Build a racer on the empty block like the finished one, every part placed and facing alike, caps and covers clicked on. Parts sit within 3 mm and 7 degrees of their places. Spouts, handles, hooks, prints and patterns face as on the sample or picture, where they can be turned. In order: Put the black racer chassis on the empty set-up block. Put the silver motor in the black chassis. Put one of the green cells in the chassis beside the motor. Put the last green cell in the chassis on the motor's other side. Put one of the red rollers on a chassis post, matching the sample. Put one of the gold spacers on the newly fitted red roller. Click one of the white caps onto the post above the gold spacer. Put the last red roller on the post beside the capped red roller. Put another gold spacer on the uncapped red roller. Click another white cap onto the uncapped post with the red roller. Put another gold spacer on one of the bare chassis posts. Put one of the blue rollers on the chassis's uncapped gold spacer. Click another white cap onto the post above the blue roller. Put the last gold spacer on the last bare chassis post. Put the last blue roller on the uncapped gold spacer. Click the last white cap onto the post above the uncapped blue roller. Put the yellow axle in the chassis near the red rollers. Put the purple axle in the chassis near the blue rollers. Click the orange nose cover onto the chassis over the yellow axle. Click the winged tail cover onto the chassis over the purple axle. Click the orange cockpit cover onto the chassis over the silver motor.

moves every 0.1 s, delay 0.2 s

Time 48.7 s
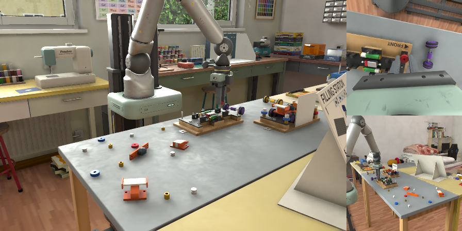C518 R552580532500600500562500579023e490456541

R500512500
R500509500
R500506500
R500503500
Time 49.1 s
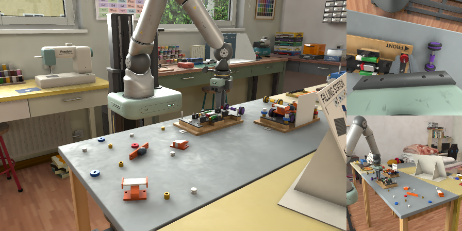C518 R552585532500600500562500579023e493457540

hold
hold
R500500500500500500512
hold
hold
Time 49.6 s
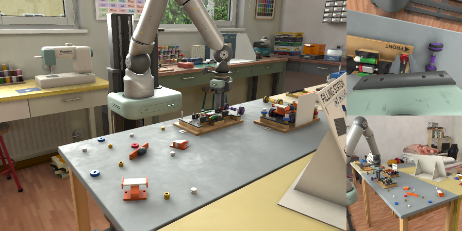C518 R552586532500600500562500579028e494458539

hold
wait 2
R500491500
R499482499
R492476495
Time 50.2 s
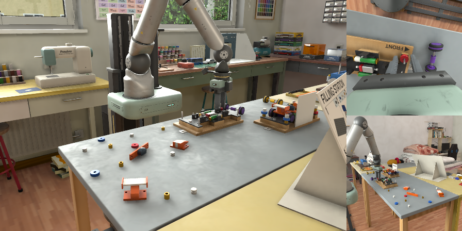C518 R552586532500600500562500579035e494458539

R483476488
R472483481
R463491474
R458497471
